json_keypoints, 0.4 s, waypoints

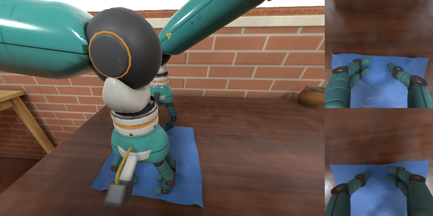R 514 9 22, 1 -1 -100, -14 -99 1, 37, tips 0 -27 146, 12 27 147, -12 27 147. L 324 33 21, 0 -1 -100, 14 99 -1, 37, tips 0 28 145, 12 -27 147, -12 -26 146. Base. Head 0 29. Camera 199 0 261, 88 0 -48, 0 -100 0
{"right": {"points": [513.6, 10.4, 141.7, 518.2, 37.1, 21.4, 510.3, -19.3, 22.1], "thumb": [0.0, -27.4, 145.7], "index": [11.5, 26.7, 146.8], "middle": [-11.5, 26.5, 146.8]}, "left": {"points": [323.6, 34.9, 141.0, 327.8, 61.6, 20.6, 319.8, 5.2, 21.3], "thumb": [0.0, 27.6, 145.2], "index": [11.5, -26.7, 146.7], "middle": [-11.5, -26.2, 146.2]}, "base": [0.0, 0.0, 0.000], "head": [-0.001, 0.500]}

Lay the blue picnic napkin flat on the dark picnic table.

{"right": {"points": [513.6, 10.3, 134.4, 518.2, 36.9, 14.1, 510.3, -19.2, 14.7], "thumb": [0.0, -28.0, 145.5], "index": [11.5, 26.2, 147.1], "middle": [-11.5, 26.0, 146.1]}, "left": {"points": [323.7, 34.9, 134.5, 327.8, 61.7, 14.1, 319.8, 5.2, 14.8], "thumb": [0.0, 27.9, 145.3], "index": [11.5, -26.3, 146.2], "middle": [-11.5, -26.6, 146.3]}, "base": [0.0, 0.1, 0.000]}
